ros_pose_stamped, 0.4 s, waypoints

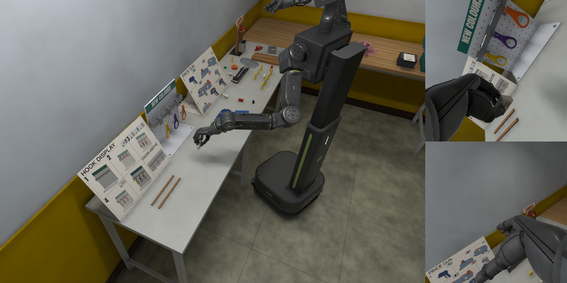R 431 -7 554, 28 79 -54, 93 -37 -7, 81, tips 13 -10 103, 18 89 104, 3 90 105, -11 90 102, -24 88 86. L 127 748 170, -3 41 -91, -89 -43 -17, 7, tips 13 -30 104, 20 -48 105, 5 -49 104, -9 -36 47, -18 -35 43. Base. Camera -675 1319 1154, 55 -45 -70, -63 -77 0
right_pose: {position: {x: 0.4309, y: -0.0070, z: 0.5537}, orientation: {x: -0.738, y: -0.477, z: -0.377, w: 0.294}}
right_gripper: {position: 0.0806}
right_thumb: {thumb_x: 0.0125, thumb_y: -0.0104, thumb_z: 0.1033}
right_index: {index_x: 0.0178, index_y: 0.0890, index_z: 0.1043}
right_middle: {middle_x: 0.0033, middle_y: 0.0896, middle_z: 0.1053}
right_ring: {ring_x: -0.0106, ring_y: 0.0899, ring_z: 0.1022}
right_little: {little_x: -0.0237, little_y: 0.0878, little_z: 0.0858}
left_pose: {position: {x: 0.1266, y: 0.7478, z: 0.1705}, orientation: {x: -0.837, y: 0.505, z: 0.120, w: 0.174}}
left_gripper: {position: 0.0067}
left_thumb: {thumb_x: 0.0133, thumb_y: -0.0295, thumb_z: 0.1036}
left_index: {index_x: 0.0196, index_y: -0.0485, index_z: 0.1052}
left_middle: {middle_x: 0.0049, middle_y: -0.0492, middle_z: 0.1045}
left_ring: {ring_x: -0.0088, ring_y: -0.0356, ring_z: 0.0471}
left_little: {little_x: -0.0183, little_y: -0.0353, little_z: 0.0425}
base: {forward: 0.0000, left: 0.0000, turn_left: 0.000}

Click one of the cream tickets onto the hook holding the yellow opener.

right_pose: {position: {x: 0.4314, y: -0.0069, z: 0.5537}, orientation: {x: -0.738, y: -0.477, z: -0.377, w: 0.295}}
left_pose: {position: {x: 0.2225, y: 0.7695, z: 0.2403}, orientation: {x: -0.822, y: 0.529, z: 0.124, w: 0.170}}
left_gripper: {position: 0.0000}
left_thumb: {thumb_x: 0.0153, thumb_y: -0.0485, thumb_z: 0.0966}
left_index: {index_x: 0.0176, index_y: -0.0385, index_z: 0.1012}
left_middle: {middle_x: 0.0049, middle_y: -0.0422, middle_z: 0.1015}
left_ring: {ring_x: -0.0090, ring_y: -0.0358, ring_z: 0.0469}
left_little: {little_x: -0.0178, little_y: -0.0345, little_z: 0.0431}
base: {forward: 0.0000, left: -0.0001, turn_left: 0.000}
